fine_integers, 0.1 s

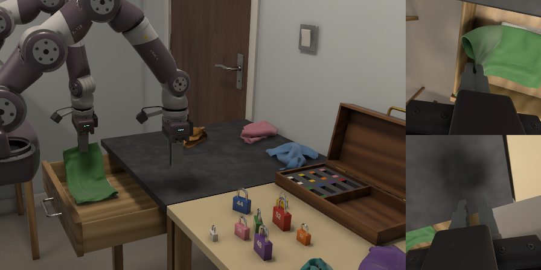R 480 -210 898, 1 0 -100, -14 -99 0, 20. L 324 185 836, 1 21 -98, 0 -98 -21, 3. Base. Camera -10 -1277 1363, 45 84 -31, 88 -47 2
47954,-20975,89811,31338,-2171,137,1956,32357,18454,83603,-29265,2,-93,318,0,0,0

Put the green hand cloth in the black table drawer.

47958,-20971,89808,31345,-2170,137,1956,32390,15832,83145,-29026,12,-92,0,25,0,0
